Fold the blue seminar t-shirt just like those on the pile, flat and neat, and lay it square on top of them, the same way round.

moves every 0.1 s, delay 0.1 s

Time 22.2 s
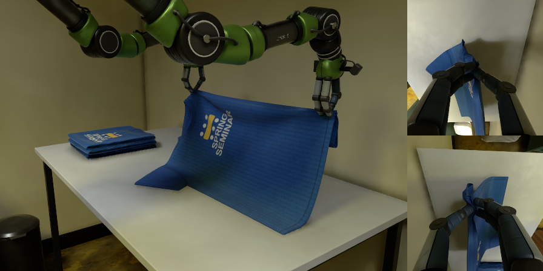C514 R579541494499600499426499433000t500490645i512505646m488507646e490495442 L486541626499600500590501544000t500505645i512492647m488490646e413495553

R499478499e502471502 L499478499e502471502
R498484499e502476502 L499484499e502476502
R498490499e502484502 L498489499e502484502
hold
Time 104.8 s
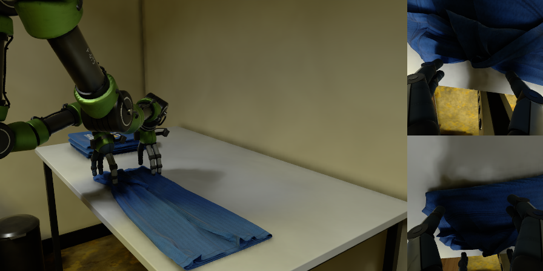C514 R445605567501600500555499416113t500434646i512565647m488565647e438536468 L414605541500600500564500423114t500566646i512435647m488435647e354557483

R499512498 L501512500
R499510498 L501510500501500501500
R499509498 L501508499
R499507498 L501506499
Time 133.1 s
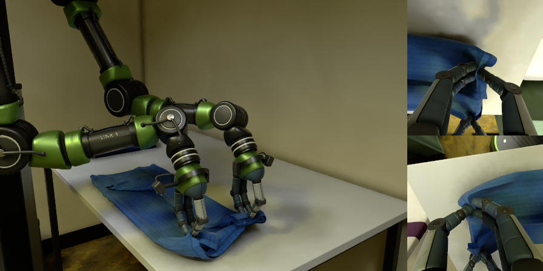C514 R488597438502600499445502583000t500489643i512502645m488501646e392549439 L523597460502600498555497417001t500512645i512495647m488494646e438536522

R491478512498500497500 L491478511499500497500
R491478513498500497500 L491478512499500497500
R490478513499500496500 L490478513499500497500
R490478513500500496500 L490478513499500496500
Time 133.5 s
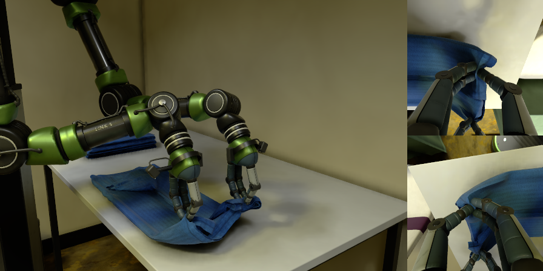C514 R486589442506600497445506583000t500489643i512502645m488501646e390549439 L520589464506600497555494417000t500512645i512495647m488494646e433540526

R490478513500500496500 L490478513499500496500
R490478513500500496500 L490478513500500496500
R490479514500500496500 L490478514501500496500
R490479513500500496500 L489479514501500496500
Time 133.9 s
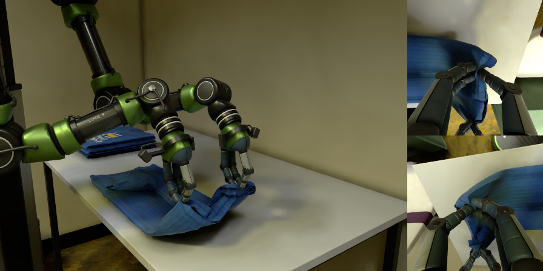C514 R483581446511599496445509583000t500489643i512502645m488501646e387549439 L517581469511599496554490417000t500512645i512495647m488494646e428542529

R490479514501500496500 L490478514501500496500
R489479514502500496500 L489479515501500496500
R489479515502500496500 L489478515502500496500
R488479515502500496500 L488479515503500496500
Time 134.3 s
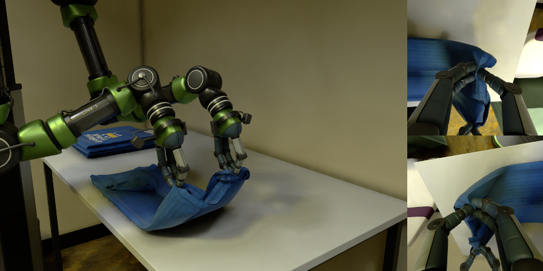C514 R480574451516599497446511583000t500489643i512502645m488501646e385549438 L514574474516599497554489417000t500512645i512495647m488494646e423544532

R488478515503499496500 L488479515503499496500
R488479516504499497500 L488479515503499496500
R488479516504500497500t500522488 L488479516504499496500
R487479517504500497500 L488478516505500496500
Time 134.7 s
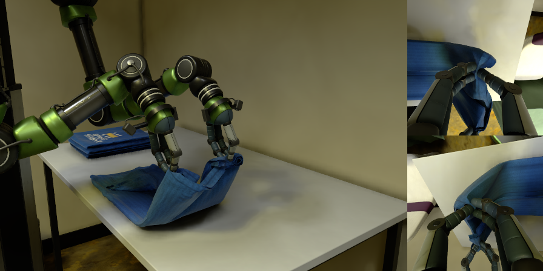C514 R476566457521598501446511583000t500489643i512502645m488501646e383549437 L510566479521598500554489417000t500512645i512495647m488494646e419546535

R488480516504500496500 L488480516505500497500
R491486511503499497500 L491486511
hold
R498498501501500500500
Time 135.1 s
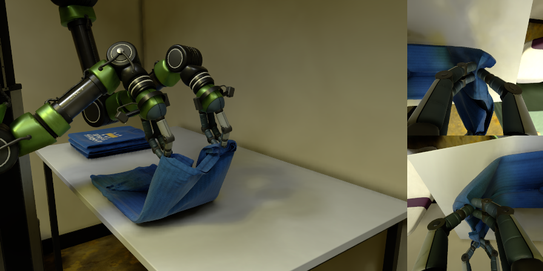C514 R472559462525597505446510584000t500489643i512502645m488501646e383549437 L506559485525597505554491416000t500512645i512495647m488494646e417547536

L500500500501500500500
hold
L499499500
hold
